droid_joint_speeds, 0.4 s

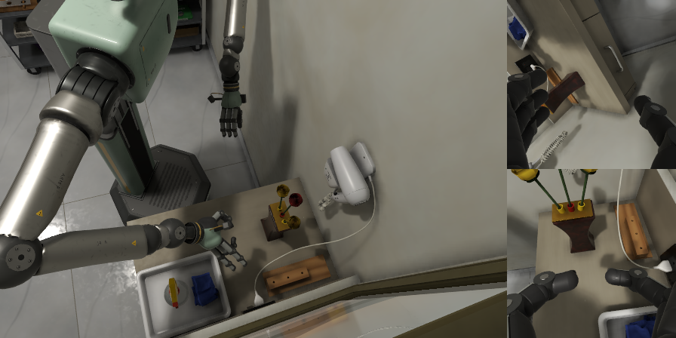R joints -15 98 -34 126 7 -11 164, 465 -337 1044, 67 36 -65, 47 -88 0, 26, tips 0 -22 129, 23 100 131, 0 21 130, -23 103 129. L joints 51 62 -110 126 -1 -24 17, 356 81 942, 33 -62 -71, 19 78 -60, 94, tips 0 57 145, 23 -55 147, 0 -55 147, -23 -55 146. Torso joints 905. Base. Camera 445 -581 2064, 2 42 -91, 96 26 14

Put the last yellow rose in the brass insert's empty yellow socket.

done
